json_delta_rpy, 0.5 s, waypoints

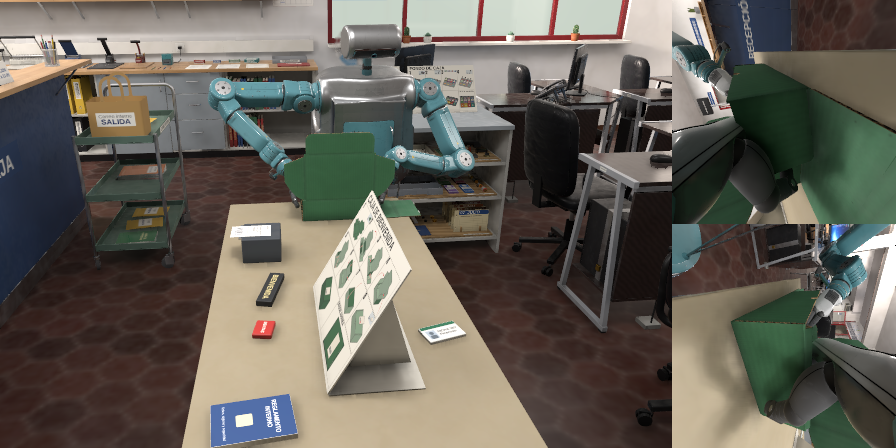R 402 -283 40, 69 -5 -72, 7 100 0, 38, tips 15 22 124, 21 79 125, 4 71 126. L 428 -48 25, 78 -7 -63, 9 100 0, 0, tips 17 -35 107, 20 -49 106, 7 -47 66. Base. Camera 2173 -489 715, -91 16 -39, 18 98 0

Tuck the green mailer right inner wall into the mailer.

{"right": {"position": {"x": 0.7, "y": -5.3, "z": -3.7}, "rotation": {"roll": 0.0, "pitch": 0.0, "yaw": -0.1}, "grip": 0.35, "thumb": {"thumb_x": 0.1, "thumb_y": 4.6, "thumb_z": 0.0}, "index": {"index_x": 0.8, "index_y": 0.0, "index_z": 0.0}, "middle": {"middle_x": 0.0, "middle_y": 1.5, "middle_z": 0.4}}, "left": {"position": {"x": -0.7, "y": 0.7, "z": -6.1}, "rotation": {"roll": 0.0, "pitch": -0.9, "yaw": 0.1}, "thumb": {"thumb_x": 3.2, "thumb_y": -20.1, "thumb_z": -12.7}, "index": {"index_x": 2.8, "index_y": 14.4, "index_z": -10.7}, "middle": {"middle_x": 0.0, "middle_y": 1.0, "middle_z": -1.1}}}
